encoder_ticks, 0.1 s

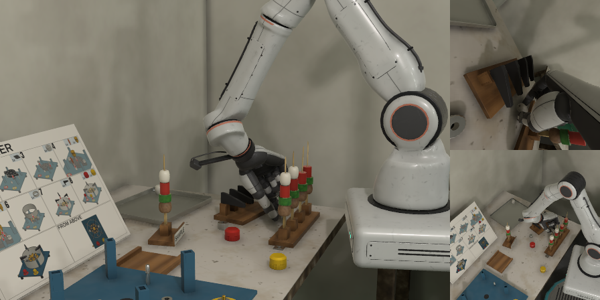R joints 18 28 124 -68 69 91, 355 -250 24, -43 8 -90, -17 -99 -1, 2, tips 21 59 176, 22 101 178, 9 63 97, -15 58 86, -31 57 78. Torso joints 530. Base. Camera 278 1291 522, 13 -97 -21, -99 -13 0
2256,2371,3453,1277,2836,3083,2,21,59,176,22,101,178,9,63,97,-15,58,86,-31,57,78,530,0,0,2048

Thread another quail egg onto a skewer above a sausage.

2256,2355,3454,1279,2848,3067,0,21,60,176,22,100,178,9,62,97,-15,59,86,-30,57,78,530,0,0,2048
